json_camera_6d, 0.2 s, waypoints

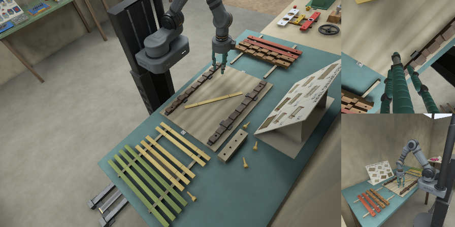R 297 -270 1175, 16 60 78, -76 59 -29, 53. Base. Camera 869, -18 -60 -78
{"arm": {"position": [0.297, -0.270, 1.175], "rotation": [0.635, 0.544, -0.549, -0.756, 0.586, -0.293], "gripper": 0.053}, "base": [0.000, 0.000, 0.000]}

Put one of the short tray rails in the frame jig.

{"arm": {"position": [0.331, -0.286, 1.180], "rotation": [0.509, 0.629, -0.588, -0.844, 0.499, -0.197], "gripper": 0.053}, "base": [0.000, 0.000, 0.000]}
